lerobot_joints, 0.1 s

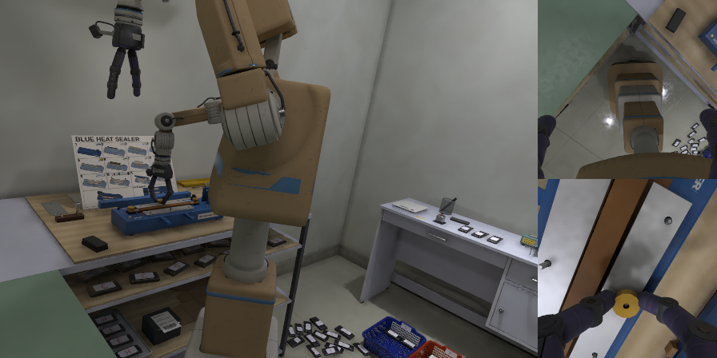R joints 68 54 -86 81 -74 -10 136, 380 -425 92, 0 0 -100, 93 -36 0, 17, tips 0 -18 146, 0 16 146. L joints 158 -8 -129 80 -50 74 -88, 341 59 524, 0 0 -100, 0 -100 0, 126, tips 0 75 146, 0 -74 147. Torso joints 654. Base. Camera -15 945 600, -1 -97 -25, -99 -3 15
{"right_j1.pos": 68.0, "right_j2.pos": 53.9, "right_j3.pos": -85.7, "right_j4.pos": 80.6, "right_j5.pos": -74.2, "right_j6.pos": -10.4, "right_j7.pos": 135.5, "right_grip.pos": 14, "right_thumb_x.pos": 0.0, "right_thumb_y.pos": -18.1, "right_thumb_z.pos": 145.8, "right_index_x.pos": 0.0, "right_index_y.pos": 15.9, "right_index_z.pos": 146.2, "left_j1.pos": 158.5, "left_j2.pos": -8.1, "left_j3.pos": -128.8, "left_j4.pos": 80.2, "left_j5.pos": -50.1, "left_j6.pos": 74.4, "left_j7.pos": -88.4, "left_grip.pos": 100, "left_thumb_x.pos": 0.0, "left_thumb_y.pos": 74.6, "left_thumb_z.pos": 146.0, "left_index_x.pos": 0.0, "left_index_y.pos": -74.0, "left_index_z.pos": 146.5, "t1.pos": 654.3, "forward.pos": 0.0, "left.pos": 0.0, "turn_left.pos": 0.0}

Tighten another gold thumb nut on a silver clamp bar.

{"right_j1.pos": 68.0, "right_j2.pos": 54.1, "right_j3.pos": -85.8, "right_j4.pos": 80.5, "right_j5.pos": -74.2, "right_j6.pos": -10.4, "right_j7.pos": 135.3, "right_grip.pos": 18, "right_thumb_x.pos": 0.0, "right_thumb_y.pos": -21.7, "right_thumb_z.pos": 145.2, "right_index_x.pos": 0.0, "right_index_y.pos": 19.5, "right_index_z.pos": 145.6, "left_j1.pos": 158.5, "left_j2.pos": -8.1, "left_j3.pos": -128.9, "left_j4.pos": 80.2, "left_j5.pos": -50.1, "left_j6.pos": 74.4, "left_j7.pos": -88.4, "left_grip.pos": 100, "left_thumb_x.pos": 0.0, "left_thumb_y.pos": 74.6, "left_thumb_z.pos": 146.0, "left_index_x.pos": 0.0, "left_index_y.pos": -74.0, "left_index_z.pos": 146.5, "t1.pos": 654.2, "forward.pos": 0.0, "left.pos": -0.1, "turn_left.pos": 0.0}
